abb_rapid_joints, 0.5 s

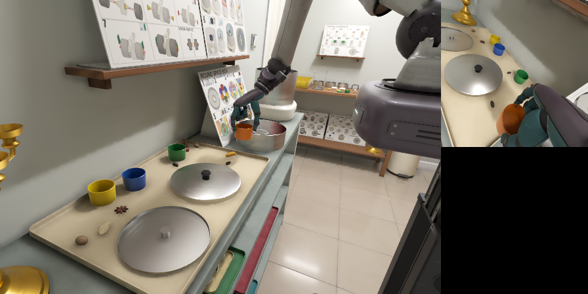R joints 28 54 -13 102 -104 -50 51, 465 -162 121, -9 15 -98, 85 53 0, 36, tips 15 12 124, 15 81 125, 6 45 62, -10 43 56, -22 41 51. Torso joints 864. Base. Camera 199 620 400, 38 -84 -40, -90 -43 4
MoveAbsJ [27.8,53.9,-13.3,102.4,-103.6,-50.2,50.9], vmax, fine, tool0;
g_MoveTo 36.4;
Set_thumb [14.9,11.9,124.2];
Set_index [15.3,81.4,125.3];
Set_middle [6.3,45.3,62.4];
Set_ring [-9.8,43.0,55.7];
Set_little [-21.7,41.5,50.7];
Set_torso [863.8];
Set_base [0.0,0.0,0.0];

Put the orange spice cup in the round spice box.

MoveAbsJ [38.9,59.9,-19.9,88.6,-114.3,-64.1,50.9], vmax, fine, tool0;
g_MoveTo 21.4;
Set_thumb [15.5,27.2,122.4];
Set_index [16.4,66.6,123.4];
Set_middle [6.3,45.0,62.6];
Set_ring [-9.9,43.2,55.6];
Set_little [-21.0,40.7,51.4];
Set_base [-0.1,-0.1,0.0];
